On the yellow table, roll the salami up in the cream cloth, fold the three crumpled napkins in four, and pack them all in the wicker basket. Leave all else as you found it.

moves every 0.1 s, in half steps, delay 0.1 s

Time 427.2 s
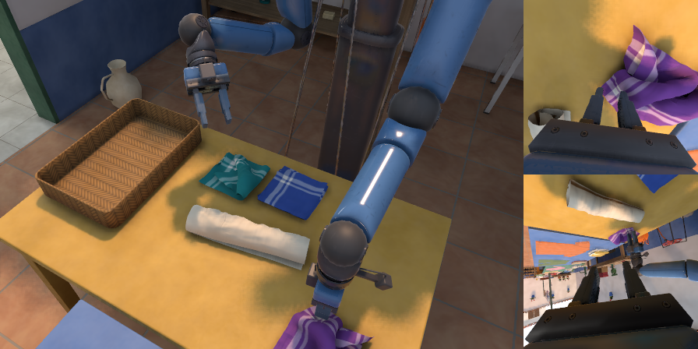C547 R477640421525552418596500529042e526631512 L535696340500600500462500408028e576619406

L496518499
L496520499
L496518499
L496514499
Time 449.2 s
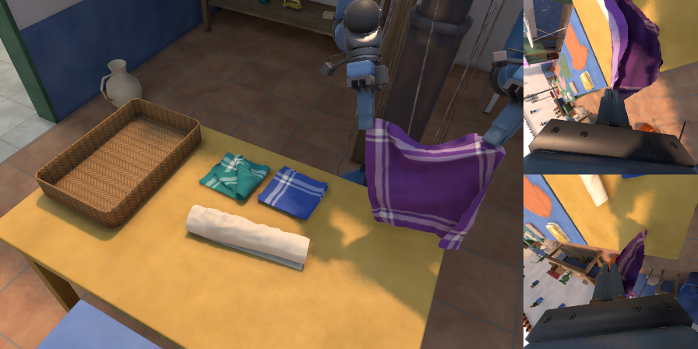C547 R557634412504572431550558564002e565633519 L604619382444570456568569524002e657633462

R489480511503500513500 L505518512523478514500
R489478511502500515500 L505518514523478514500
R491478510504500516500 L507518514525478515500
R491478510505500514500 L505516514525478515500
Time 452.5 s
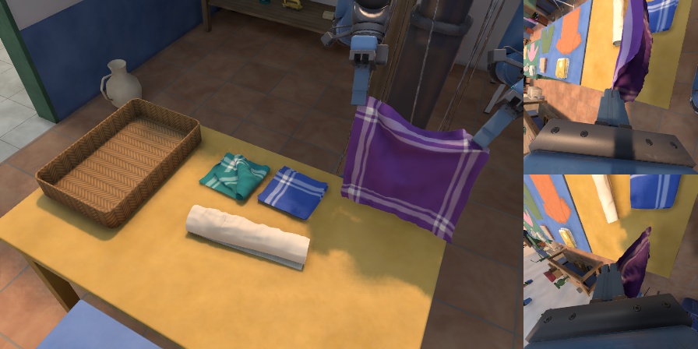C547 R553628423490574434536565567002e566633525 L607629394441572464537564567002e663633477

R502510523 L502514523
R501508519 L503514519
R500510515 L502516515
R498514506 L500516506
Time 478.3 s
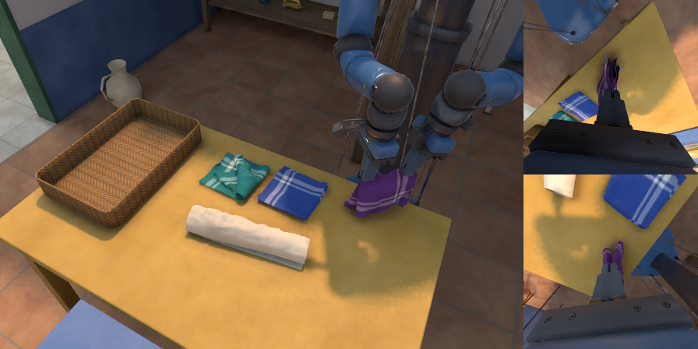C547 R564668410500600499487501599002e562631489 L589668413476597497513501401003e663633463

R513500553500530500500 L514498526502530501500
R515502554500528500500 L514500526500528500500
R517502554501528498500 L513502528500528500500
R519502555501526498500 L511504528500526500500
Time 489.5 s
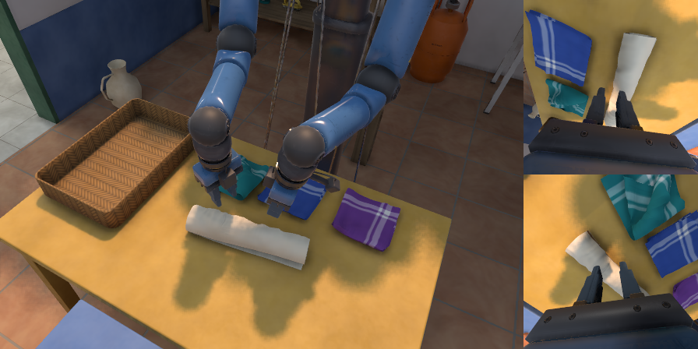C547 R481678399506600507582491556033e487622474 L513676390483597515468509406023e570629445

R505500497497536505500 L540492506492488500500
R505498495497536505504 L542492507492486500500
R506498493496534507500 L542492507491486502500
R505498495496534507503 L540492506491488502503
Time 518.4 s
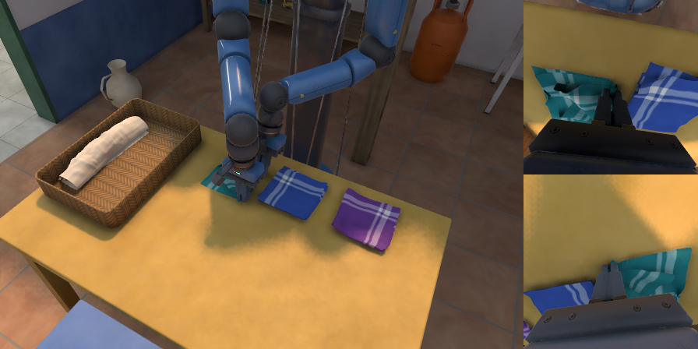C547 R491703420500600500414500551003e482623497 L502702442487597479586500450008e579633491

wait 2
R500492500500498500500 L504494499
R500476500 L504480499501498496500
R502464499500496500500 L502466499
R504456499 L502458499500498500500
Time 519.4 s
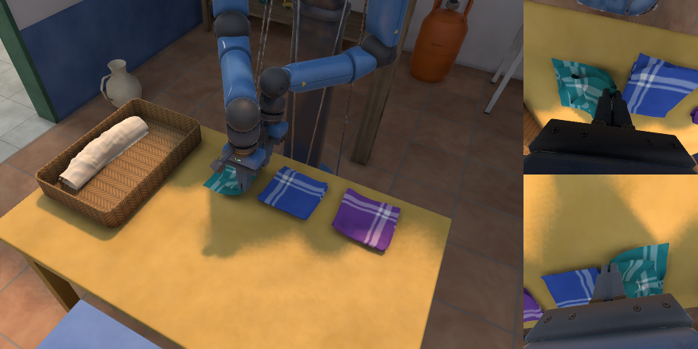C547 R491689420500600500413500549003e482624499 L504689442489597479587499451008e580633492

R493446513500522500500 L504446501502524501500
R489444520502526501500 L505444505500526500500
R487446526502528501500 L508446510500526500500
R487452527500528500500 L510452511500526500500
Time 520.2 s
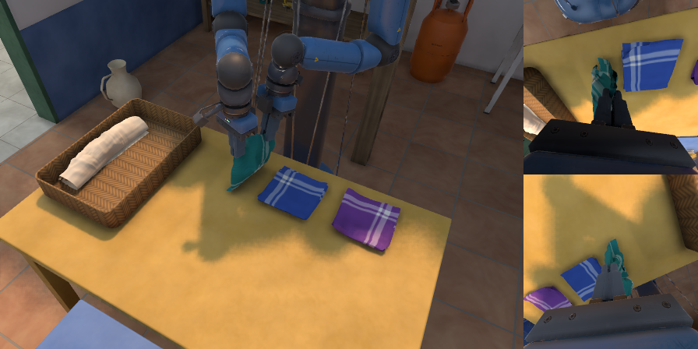C547 R487669430500600500439500579003e480628508 L506669445482597485561500421008e583632494

R495496542500532500500 L508496519500534500500
R496496547500532500500 L509496521500534500500
R497498551500534500500 L510496523502532501500
R498498553502534501500 L510498525502532501500
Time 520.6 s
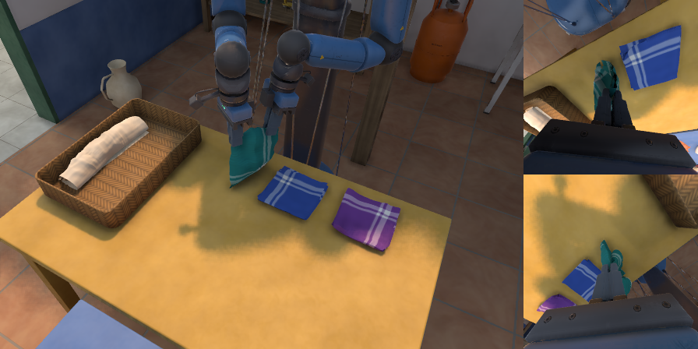C547 R485668439500600500460500592003e479631518 L508668449479597491539500408008e586632496

R500498554502532501500 L510500525500534500500
R502500554500532500500 L510498525500534500500
R505500553500534500500 L510498523500532500500
R507500552500534500500 L510500523500532500500
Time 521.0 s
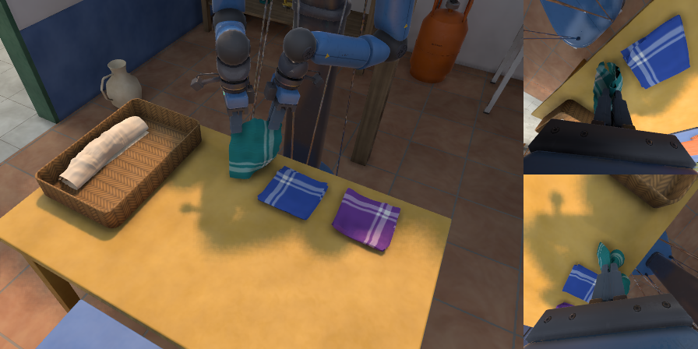C547 R486668452500600500485500599003e479633529 L510668454477597497514500401008e589631498

R510500550500530500500 L510500525500530500500
R510500550500528500500 L510500525500528500500
R513502553502528499500 L509502527502528501500
R514502555502526499500 L509502529502526499500
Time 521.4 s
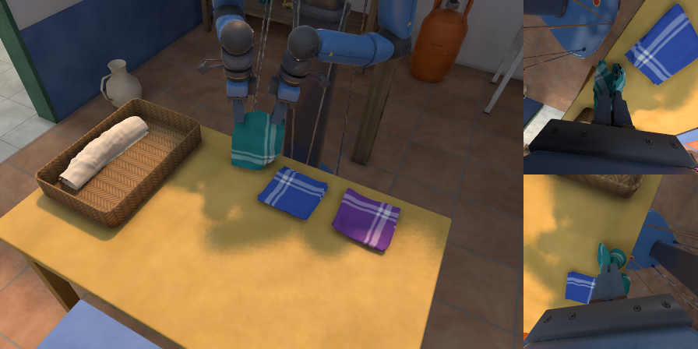C547 R488668463500600500509500600003e478633540 L512668460477597502491500400008e592630500

R514502555500526500500 L509502529501526498500
R515504554500526500500 L507502529500528500500
R516504550500526500500 L507502527500528500500
R513502545500528500500 L506502522502526501500
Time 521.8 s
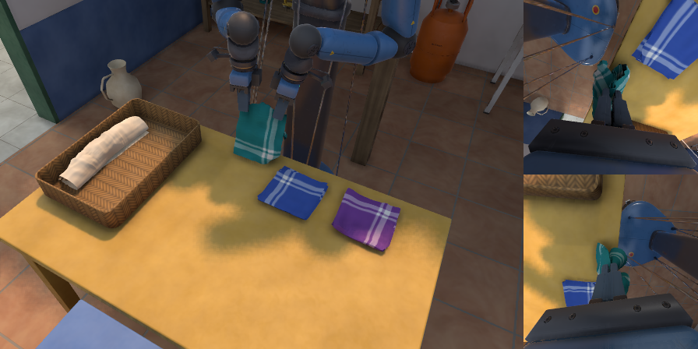C547 R491669475500600500529500596003e475632551 L514669466478597508470501405008e595629500

R511502536501528498500 L506502518502526501500
R509502527502524499500 L504502516500524500500
R504502516502514501500 L502502509500516500500
R501500504500506500500 L501500502
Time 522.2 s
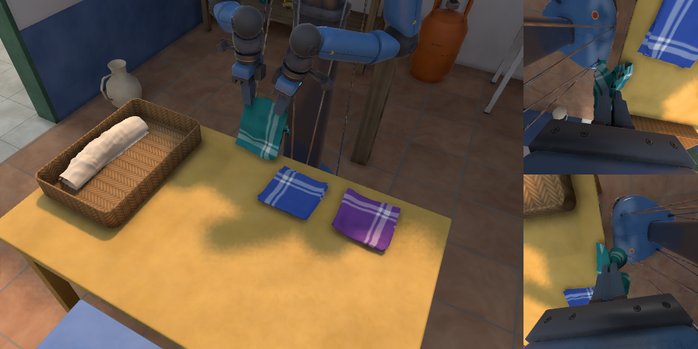C547 R493669482500600500546500589003e473631557 L515669470480597512453501412008e596629500

hold
hold
hold
hold
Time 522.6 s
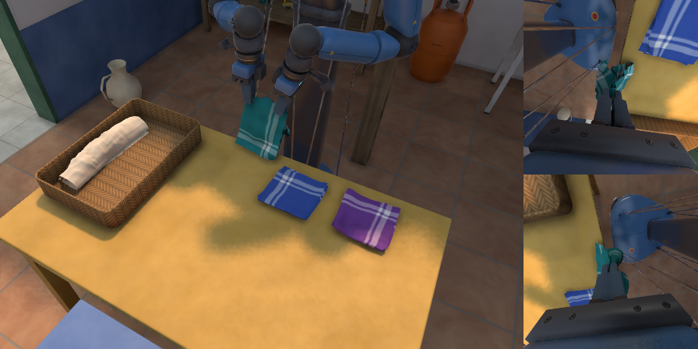C547 R493669482500600500548500588003e473631557 L515669471480597512452501412008e596629500

hold
hold
hold
R500500500
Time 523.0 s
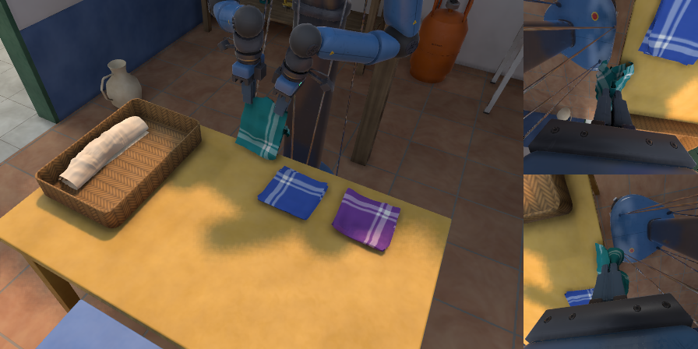C547 R493669482500600500548500588003e473631557 L515669471480597512452501412008e596629500

hold
hold
hold
R500488500495500503500 L500488500493500504500
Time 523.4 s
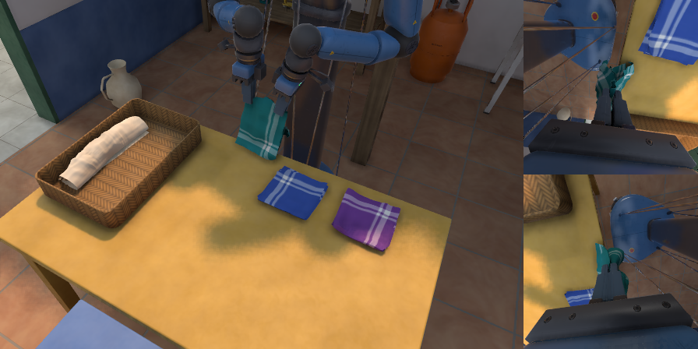C547 R493669482500600500548500588003e473631557 L515669470480597512452501412008e596629500

R501476498488500507500 L499476498488500507500
R501468498485500509500 L498468499487500509500
R501464498486500507500 L500464500485498509500
R501468498488500507500 L500468500485500509500
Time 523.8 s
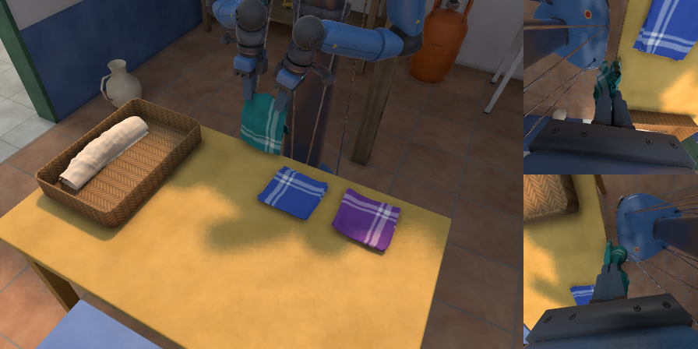C547 R493664482495600492547510588003e471631558 L515664470475597504452491413008e601628500

R501474498488500507500 L499474498488500507500
R499484498 L499484498493500504500
hold
R500500500
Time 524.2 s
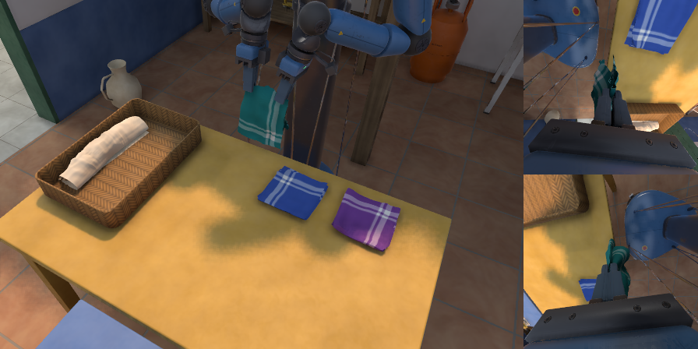C547 R493659482492599485547517587003e469631559 L515659470471596496453482414008e603627499

hold
hold
hold
B500499500
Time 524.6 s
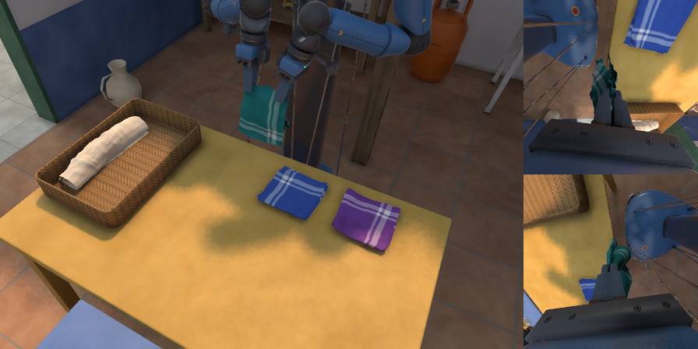C547 R493659482492599485547517587003e469631559 L515659470471596496453482414008e603627499

B501493500
B502481500
B503468500
B504458500
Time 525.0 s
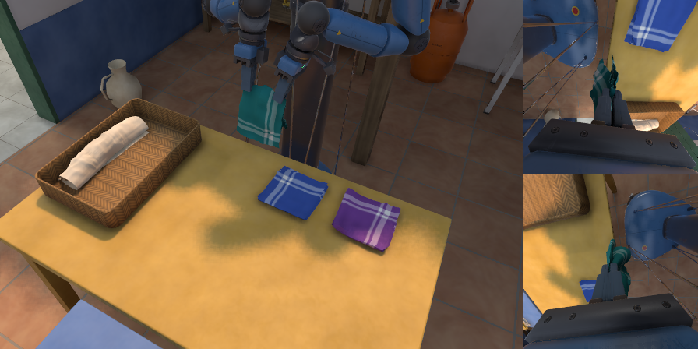C547 R490659483491599485546517587003e462631562 L511659471470595497453482413008e596627502

B505453500
B505453500
B505460500
B504471500
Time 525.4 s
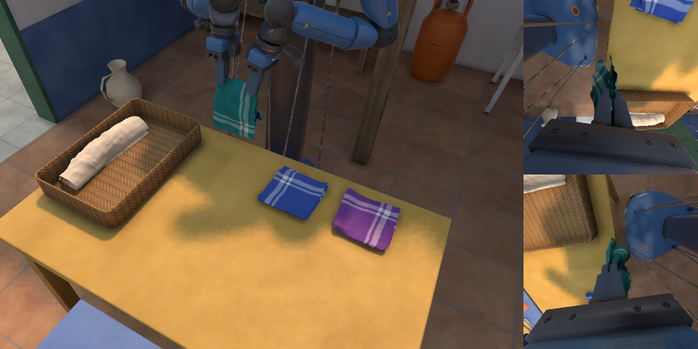C547 R469659492492599485547517587003e444631570 L490659480471596496453482414008e578627510

B502486500
hold
R509498496499502502500 B499501500
hold
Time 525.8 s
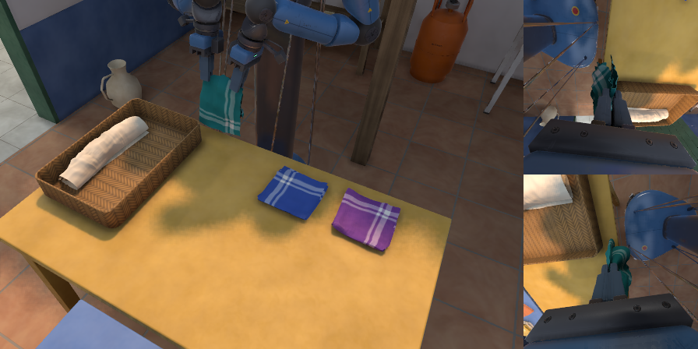C547 R464659494492599485547517587003e440631571 L485659482471596496453482414008e574627511

B500497500
B501495500
L493500502 B501494500
B501494500
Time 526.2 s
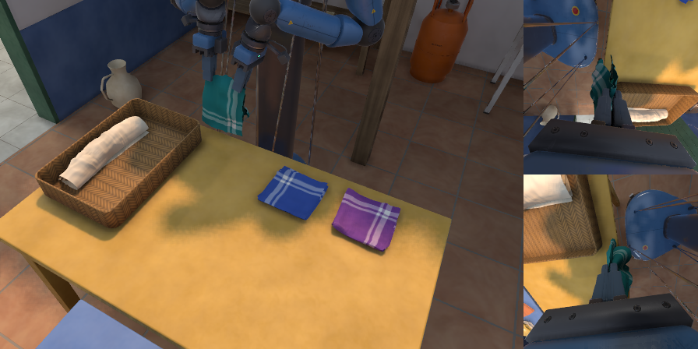C547 R463659494492598485547518586003e439631572 L485659483471596496453482414008e573627512

B501493500
B501493500
B501493500
B501493500
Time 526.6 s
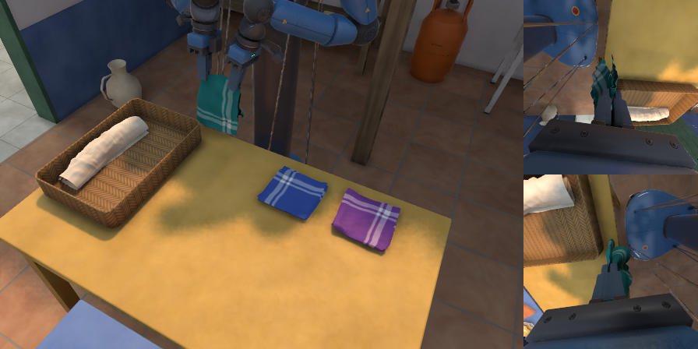C547 R461659495492598485547517586003e436631573 L482659484471596496453482414008e570627513

B501491500
B501490500
B501490500
B501491500
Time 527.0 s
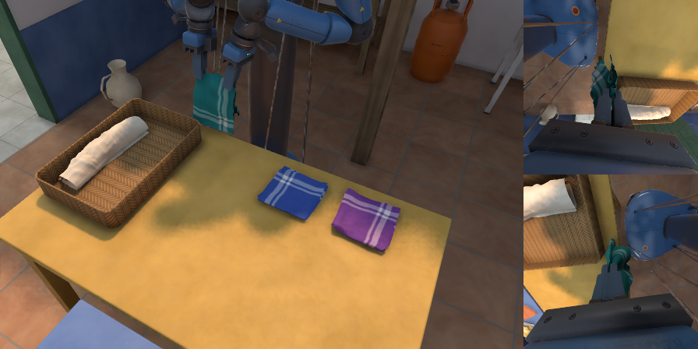C547 R456659497492598485547517586003e432631575 L478659485471596496453482414008e566627514

B501490500
B501490500
B501490500
B501490500
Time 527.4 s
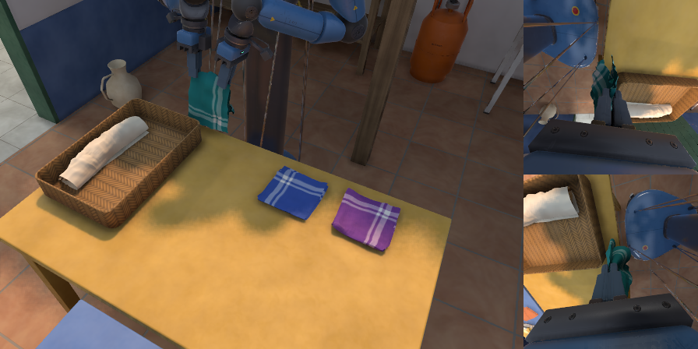C547 R453659499492598485547517586003e428631576 L474659487471596496453482414008e562627516

B501489500
B501489500
B501490500
B501490500
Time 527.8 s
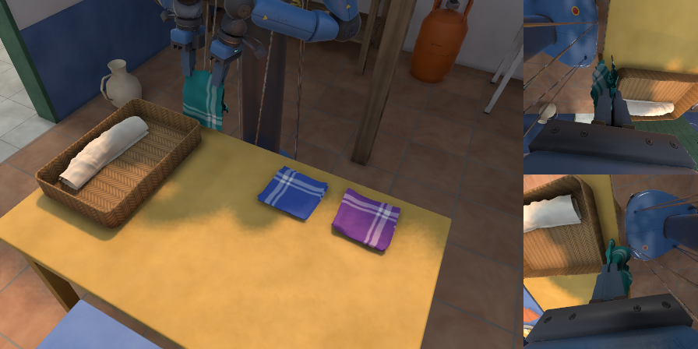C547 R448659501492598485547517586003e423631578 L470659489471596496453482414008e558627518

B501491500
B501491500
B501492500
B501492500
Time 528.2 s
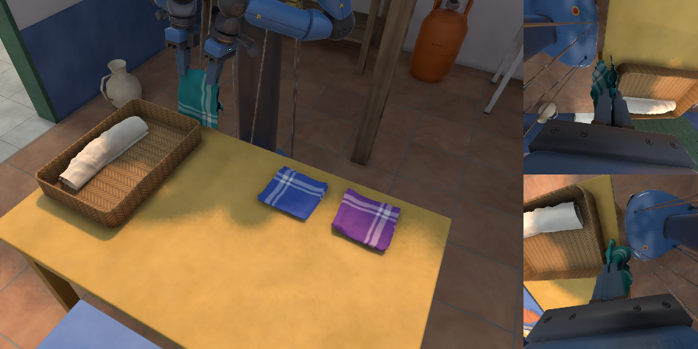C547 R444659502492598485547517586003e420631580 L466659491471596496453482414008e554627520

B501493500
B501493500
B500494500
B500495500
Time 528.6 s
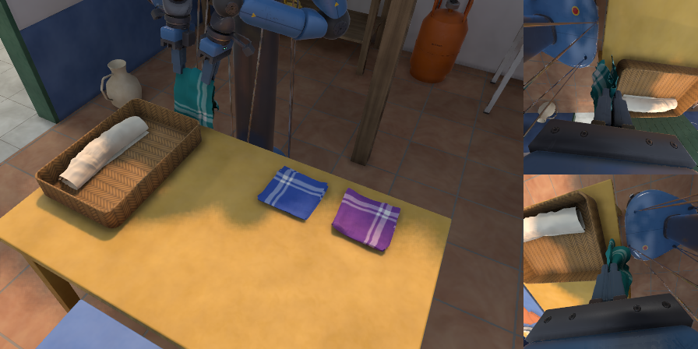C547 R441659503492598485547517586003e417631581 L463659492471596496453482414008e551627521

B500496500
B501497500
B501498500
B500498500
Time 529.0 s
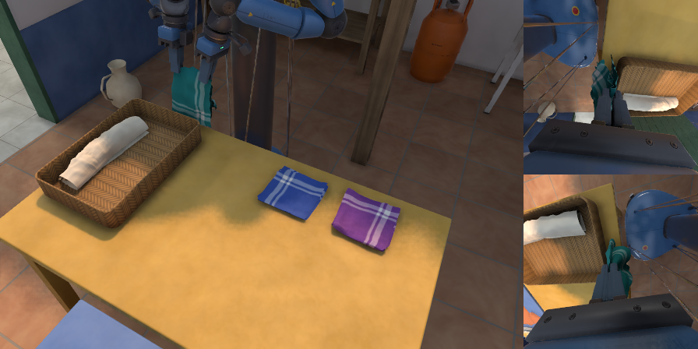C547 R440659504492598485547518586003e416631581 L461659492471596496453482414008e550627521

hold
hold
hold
hold
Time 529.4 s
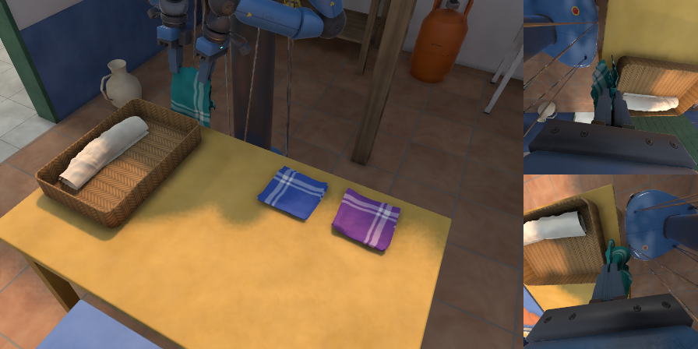C547 R439659504492598485547517586003e415631582 L461659493471596496453482414008e550627522

hold
hold
hold
hold
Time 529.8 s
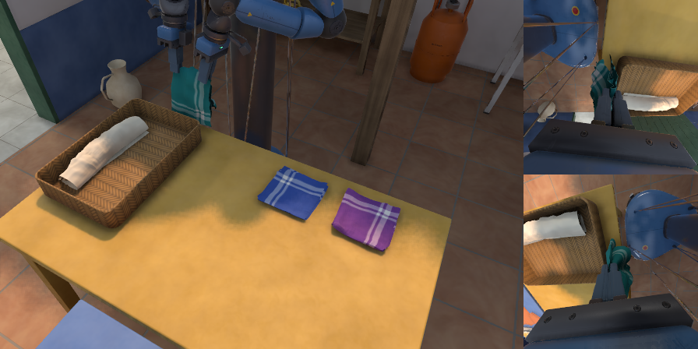C547 R440659504492598485547517586003e415631582 L461659493471596496453482414008e550627522

hold
hold
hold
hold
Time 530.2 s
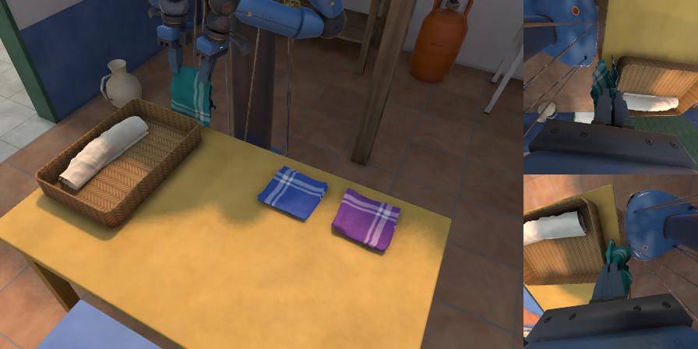C547 R440659504492598485547517586003e415631582 L461659493471596496453482414008e550627522

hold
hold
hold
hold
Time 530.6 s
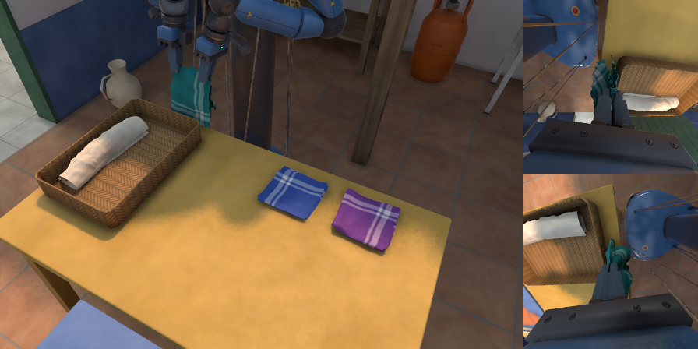C547 R440659504492598485547517586003e415631582 L461659493471596496453482414008e550627522

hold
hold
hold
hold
R489514493502500499500 L489512493502500499500
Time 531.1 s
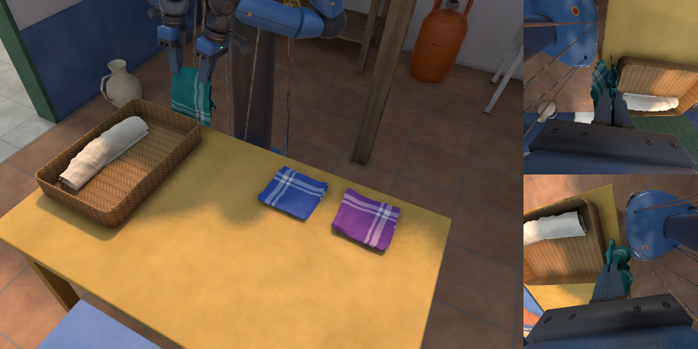C547 R440659504492598485547517586003e415631582 L461659493471596496453482414008e550627522

R479528486507500496500 L479526484507500496500
R474532481507500496500 L475534479509500496500
R472534474507500496500 L471534476507500496500
R471530470507500496500 L472528472505500495500
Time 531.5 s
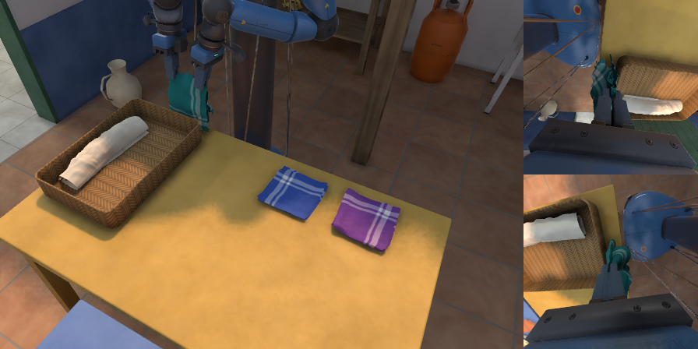C547 R435665501494599489547512587003e419631580 L457665489473596501453488413008e541630521

R473522470505500497500 L473522468505500497500
R474516466504500499500 L474518464504500499500
R472516464504500499500 L472516464505500497500
R473514462505500497500 L473514462505500497500
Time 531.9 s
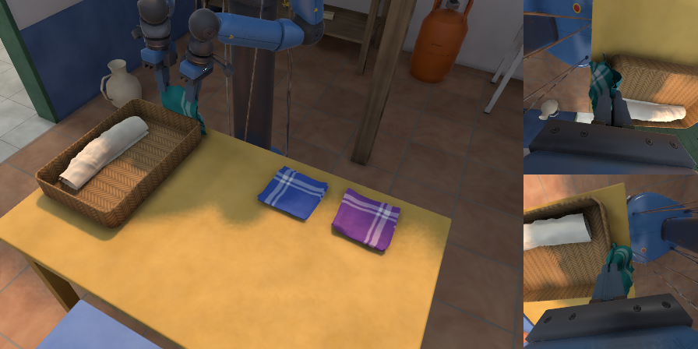C547 R429670494497600494547507588003e423632573 L451670482475597506452493412008e531632517

R475510460 L475510460505500497500
R475508460502500499500 L475508460
R478506459502500499500 L475506460502500499500
R478506459502500499500 L478506459
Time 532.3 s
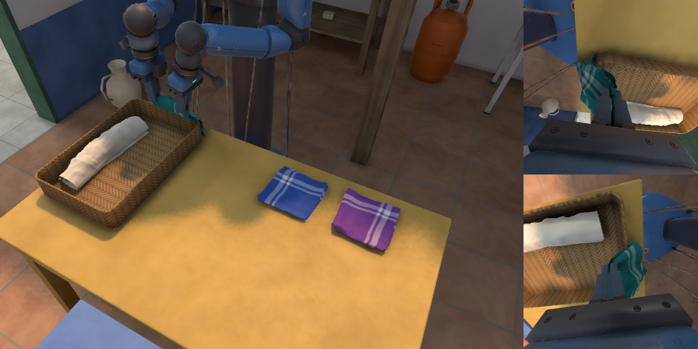C547 R423673485499600497547503588003e424633563 L445672473477597509452497412008e521633512

R478504459 L478504457502500499500
R478504459502502501500 L478504459
R478504457 L478504459
R476502457502500499500 L478502459501498498500
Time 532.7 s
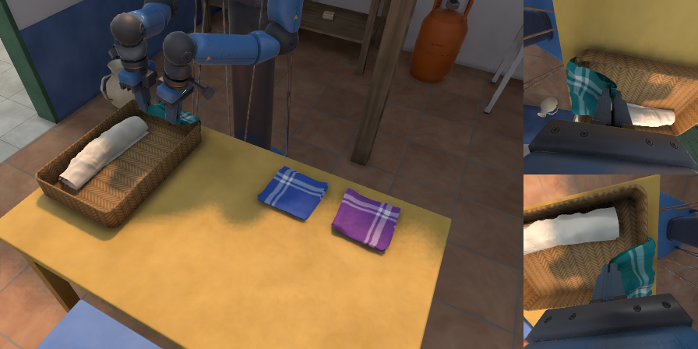C547 R418674475499600499548501588003e423633553 L440674464478597511452499412008e513633505

R476500458 L476500457502498499500
R478498459 L476498457
R478498457 L476498457
R476498457 L478498457
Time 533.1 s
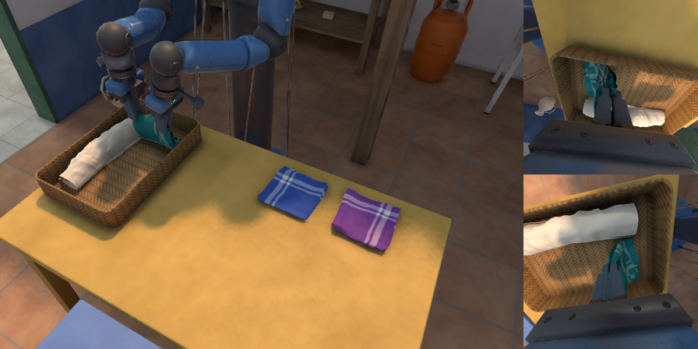C547 R413674466500600500548500588003e422631542 L434674454479597512453500412008e505631498

R476498457 L478496459
R478496459 L476496458
R478496459 L476496457
R476496457 L476496457
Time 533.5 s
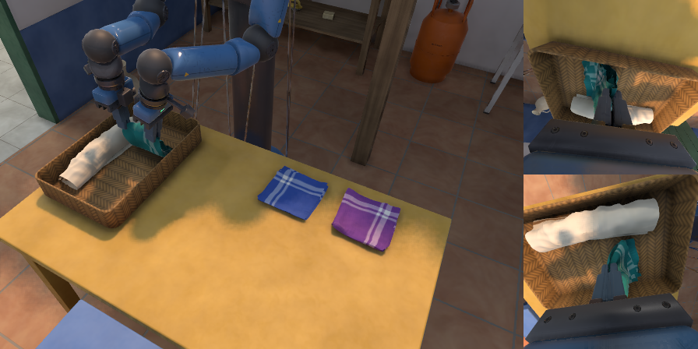C547 R408673456500600500548500588003e419628533 L429673444479597512453500412008e498629491

R476494457 L476496457
R475492454 L475494454
R473492452 L475492452
R476494457 L478492457
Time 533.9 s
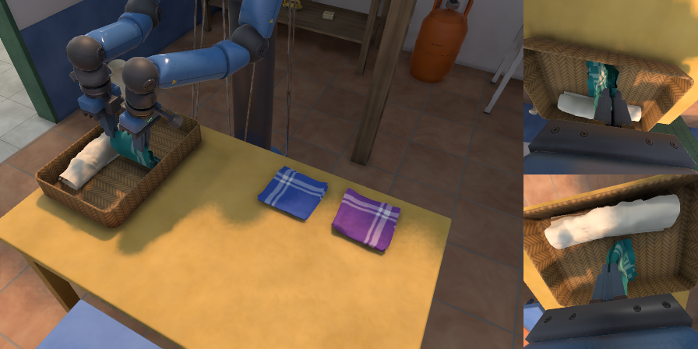C547 R402672446500600500548500588003e416624522 L424672434479597512453500412008e491625482

R482494466 L482494466
R491496481 L488496482
hold
hold
